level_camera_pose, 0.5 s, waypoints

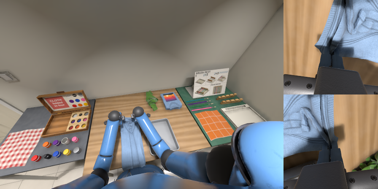R -49 755 411, -12 94 32, -16 -33 93, 6. L -179 756 386, -1 94 34, 19 34 -92, 6. Base. Camera 845, 0 74 68, 100 0 0
R488689353488594532484467593006 L455689347499594534519534408006 B500500500

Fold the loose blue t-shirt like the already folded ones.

R489684347487589544485454588006 L456684341496589546519546413006
